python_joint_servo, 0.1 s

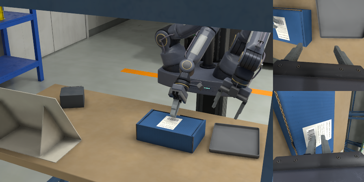R joints -76 81 -57 110 134 13 13, 514 17 105, 69 0 -73, 73 0 69, 13. L joints 11 34 2 89 -2 49 -12, 536 247 180, 13 -31 -94, 4 95 -31, 86. Torso joints 564. Base. Camera 1926 562 860, -82 -42 -39, -45 89 -1
right.servo_j([-1.334, 1.406, -0.999, 1.924, 2.333, 0.224, 0.228])
right.gripper.move(0.013)
left.servo_j([0.200, 0.594, 0.030, 1.552, -0.031, 0.858, -0.203])
left.gripper.move(0.086)
torso.move(0.564)
base.move(0.000, 0.000, 0.000)

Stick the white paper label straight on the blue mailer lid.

right.servo_j([-1.219, 1.356, -0.953, 1.823, 2.246, 0.162, 0.222])
left.servo_j([0.199, 0.593, 0.030, 1.552, -0.031, 0.858, -0.202])
